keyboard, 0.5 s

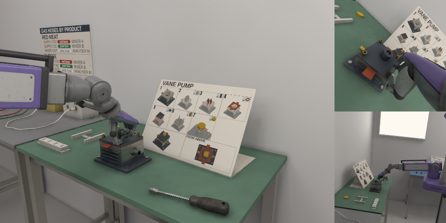R -153 322 830, -1 100 1, 54 0 84, 0, tips 13 37 104, 19 57 102, 7 32 70, -7 29 65, -17 30 56. Base. Camera 1235, 0 25 97, 100 1 0

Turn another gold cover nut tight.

> a13 r25 w10 q32 z2 thumb 2 -5 0 index -2 6 2 middle -1 3 12 ring -1 1 10 little -1 1 10
